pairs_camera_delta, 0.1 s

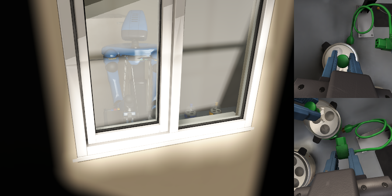R -131 231 1900, 6 100 -8, -99 5 -10, 26. L -64 283 1797, -57 78 26, -11 -38 92, 26. Base. Camera 1094, 0 -92 -39

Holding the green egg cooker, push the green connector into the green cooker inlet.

R: position x=-5 y=+30 z=+9 rotation rx=+1.6 ry=-0.3 rz=+0.7 grip=-24 | L: position x=+1 y=+6 z=+3 rotation rx=+0.2 ry=-0.1 rz=-0.5 grip=-26 | base forward=+0 left=+0 turn_left=+0.0
